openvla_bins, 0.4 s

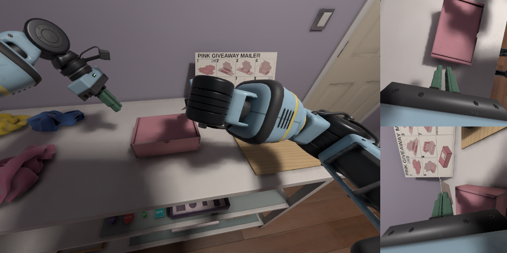R 35 -84 418, 2 -20 98, 22 96 19, 0. L -252 -69 436, 40 63 67, 18 66 -73, 9. Base. Head -9 40. Camera 391, 0 -76 -64

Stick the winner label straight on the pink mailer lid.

61 142 124 134 181 160 0 128 128 128 128 128 128 23 128 128 128 128 128
